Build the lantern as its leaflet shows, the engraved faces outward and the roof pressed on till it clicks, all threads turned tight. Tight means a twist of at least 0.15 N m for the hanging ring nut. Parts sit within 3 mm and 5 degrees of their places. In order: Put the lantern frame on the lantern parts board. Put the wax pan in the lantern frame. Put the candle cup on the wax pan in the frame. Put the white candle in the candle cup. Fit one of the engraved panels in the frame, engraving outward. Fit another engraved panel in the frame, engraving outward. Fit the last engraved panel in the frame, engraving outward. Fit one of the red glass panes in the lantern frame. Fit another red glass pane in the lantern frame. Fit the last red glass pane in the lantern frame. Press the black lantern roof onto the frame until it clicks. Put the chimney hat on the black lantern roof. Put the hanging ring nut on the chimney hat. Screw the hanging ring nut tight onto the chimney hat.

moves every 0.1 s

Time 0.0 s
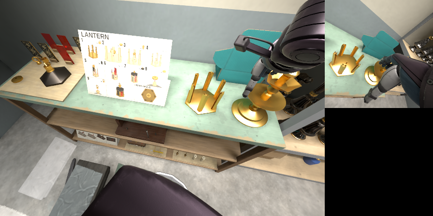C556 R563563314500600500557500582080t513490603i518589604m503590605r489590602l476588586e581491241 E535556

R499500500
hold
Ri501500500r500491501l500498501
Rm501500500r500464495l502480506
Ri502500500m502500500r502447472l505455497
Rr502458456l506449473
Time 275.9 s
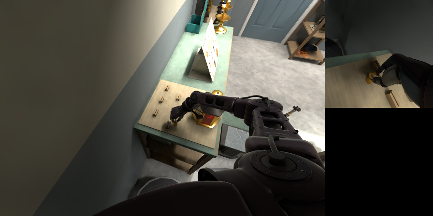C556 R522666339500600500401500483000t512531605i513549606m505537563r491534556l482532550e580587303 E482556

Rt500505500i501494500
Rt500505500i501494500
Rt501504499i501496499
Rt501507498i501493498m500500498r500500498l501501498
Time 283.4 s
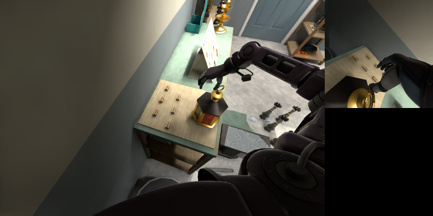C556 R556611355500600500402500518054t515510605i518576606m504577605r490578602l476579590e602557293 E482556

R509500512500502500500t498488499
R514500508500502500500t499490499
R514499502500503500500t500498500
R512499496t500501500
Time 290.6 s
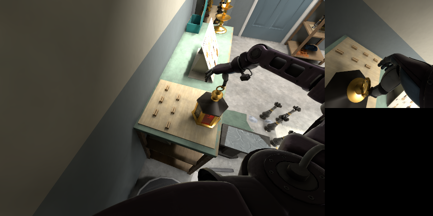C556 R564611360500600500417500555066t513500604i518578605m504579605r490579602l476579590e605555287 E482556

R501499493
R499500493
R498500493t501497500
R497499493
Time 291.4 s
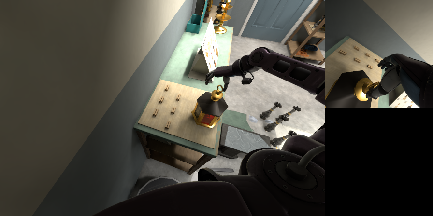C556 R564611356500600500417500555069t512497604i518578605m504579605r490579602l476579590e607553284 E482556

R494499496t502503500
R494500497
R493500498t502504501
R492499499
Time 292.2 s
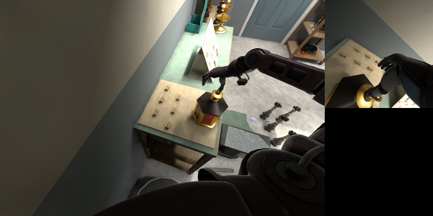C556 R560611355500600500417500555067t513499605i518578605m504579605r490579602l476579590e607554285 E482556

hold
Rt501504500
hold
Rt500504500
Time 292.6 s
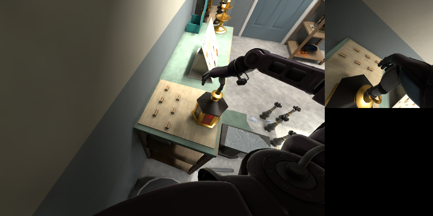C556 R559611355500600500417500555066t514500605i518578605m504579605r490579602l476579590e607554285 E482556

R497500501
R496500502t499503500
R495500503
R495499504t498502500
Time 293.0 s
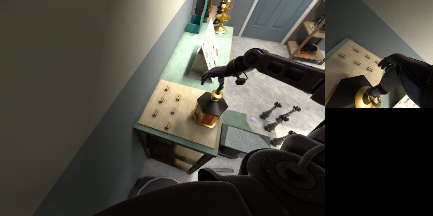C556 R558611356500600500417500555065t514501604i518578605m504579605r490579602l476579590e606554286 E482556

R496499505
R496499505t498502500
R497500506
R498500506t497502500
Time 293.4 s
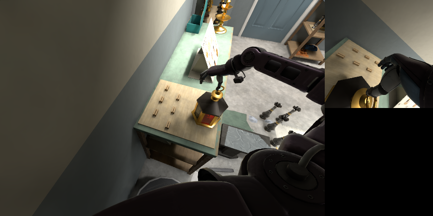C556 R557611358500600500417500555066t514500604i518578605m504579605r490579602l476579590e605555288 E482556

R500499506
R500499505
R502500505
R502500505t496501500
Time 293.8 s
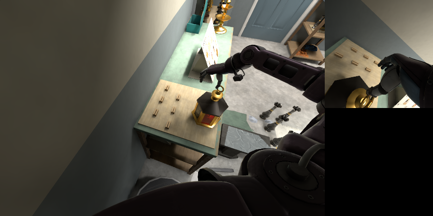C556 R558611360500600500417500555064t514502604i518578605m504579605r490579602l476579590e604556290 E482556

R503500504t496500500
R504500503t496499500
R505500502t497498500
R505500502t497497500
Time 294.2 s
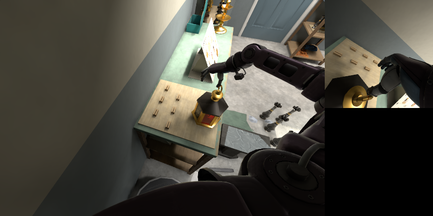C556 R560611362500600500417500556063t513503605i518578605m504579605r490579602l476579590e604556290 E482556

R506500501
R506500499t497496499
R506499498t497495499
R500499499t497493499
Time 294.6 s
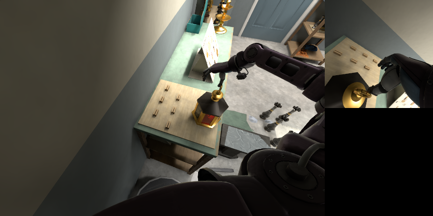C556 R562611362500600500417500555061t512505605i518578605m504579605r490579602l476579590e604556290 E482556

hold
R498500499t499491498
hold
Rt500492498
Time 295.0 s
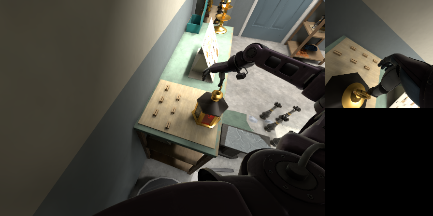C556 R561611362500600500417500555064t511502605i518578605m504579605r490579602l476579590e604556290 E482556

Rt500491499
Rt501491499
R499497499
R495494500t501492498
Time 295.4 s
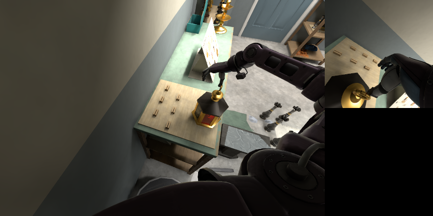C556 R561611363500600500417500555065t511501605i518578605m504579605r490579602l476579590e604556290 E482556

R494486501t501492498
R496477499t501495499i500499500m500499500r500499500l500499500
R504476491500498499500t501513501i500488500m500488500r500488500l501489502
R513482480500496499500t500516501l500490501
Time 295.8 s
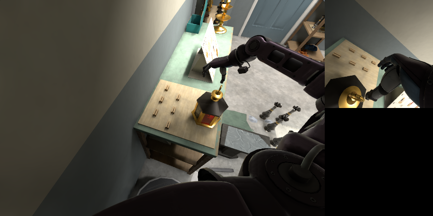C556 R560604362500600500416500555065t512497604i518575606m504576606r490575602l477576591e604554289 E482556

R518491474500495500500t500514501i500489500m500488500r500488500l500486501
R517499474500495500500t500511500i500488500m500488500r500488500l500488500
R512502479499496500500t500511500i500489500m500489500r500489500l500495500
R507502485499496500500t500510500i500494500m500494500r500495500l500495500
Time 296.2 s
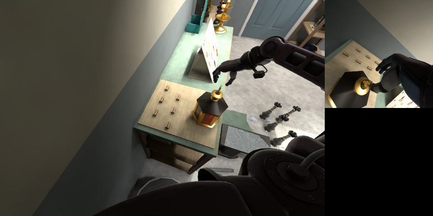C556 R567602353501600500413500549031t512515605i518559606m504559606r490559602l477561592e609551281 E482556

R503501491t500500499i500498500r500497500
Rt501510497i500492498m500495498
Rt500504500i500499500m500498500
R499500500t501511498i500495498m500497499
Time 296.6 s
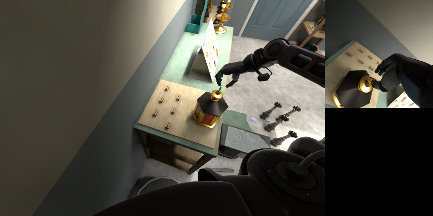C556 R568602350500600500412500547017t513523603i518553605m504554605r490556602l477558592e610550279 E482556

Rt500500502i500503501m500501501
R498501500t500499500i500501500m499500500
R497506500500499500500t500496501i500503501m500502500r500501500l500501500
R496511501500498500500t500496500i500504500m500504500r500503500l500503500
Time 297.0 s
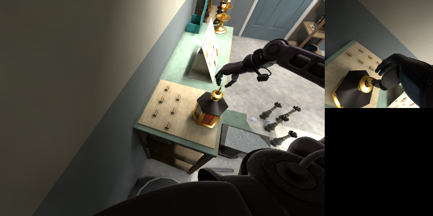C556 R568603351500600500412500547018t513524604i518554605m503555605r490556602l477558592e609550280 E482556

R496516501t500495500i500505500m500505500r500504500l500504500
R497518501500499500500i500504500
R498516500t500498500
R498511500
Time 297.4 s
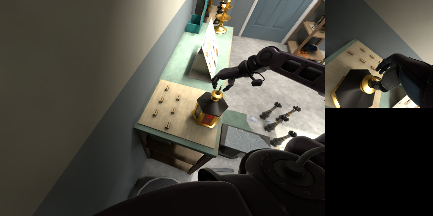C556 R567610351500600500411500545027t513519604i518559605m503560605r490560602l477562592e609552281 E482556

R498506499
hold
hold
hold
R500498500500502500500
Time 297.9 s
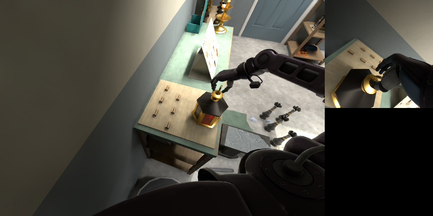C556 R567612351500600500411500545028t513519604i518559605m503560605r490560602l476562592e608552282 E482556

R500498500500503500500t500504500i500496500m500495500r500495500l500495500
hold
R498499500500501500500t500504500i500496500m500495500r500495500l500495500
Rt500503500i500496500m500495500r500495500l501494500
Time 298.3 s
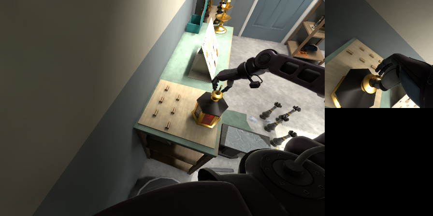C556 R567611351500600500412500548020t513523604i518556605m503555605r490555602l476557592e609552281 E482556

Rt500503500i500496500m500495500r500495500l501494500
Rt500503500i500495500m500495500r500495500l500494500
R499500499t500503500i500495500m500495500r500495500l500494500
Rt500503500i500495500m500495500r500495500l500494500
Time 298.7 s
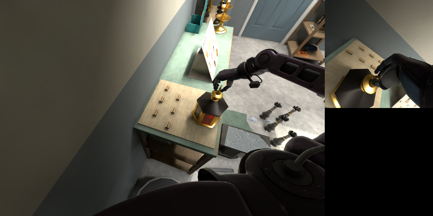C556 R567611351500600500412500548011t513526604i518550605m503549605r490549602l477549592e609552281 E482556

Rt500504500i500495500m500495500r500494500l500495500
Rt500499500i500495500m500495500r500495500
Ri500495500m500496500
Rt500507498i500497499m500499499r500496500l500497500
